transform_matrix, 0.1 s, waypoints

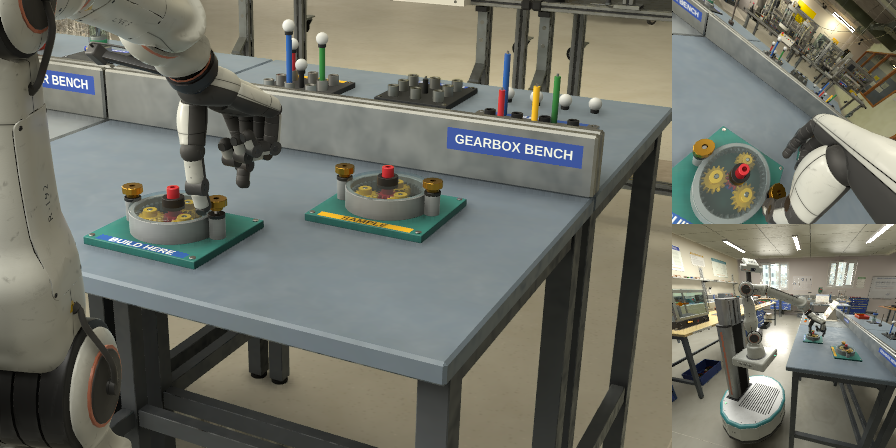R 537 197 74, 5 1 -100, 99 12 5, 51, tips 21 16 176, 21 114 178, 9 62 105, -14 57 94, -30 55 85. Base. Camera -458 -687 536, 76 53 -36, 57 -82 0
matrix: -0.125 0.991 0.050 0.537 0.992 0.124 0.011 0.197 0.004 0.050 -0.999 0.074; gripper: 0.051; thumb: 0.021 0.016 0.176; index: 0.021 0.114 0.178; middle: 0.009 0.062 0.105; ring: -0.014 0.057 0.094; little: -0.030 0.055 0.085
base: 0.000 0.000 0.000

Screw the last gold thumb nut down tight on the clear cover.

matrix: -0.119 0.991 0.060 0.546 0.993 0.118 0.009 0.210 0.002 0.061 -0.998 0.074; gripper: 0.048; thumb: 0.022 0.019 0.177; index: 0.021 0.114 0.177
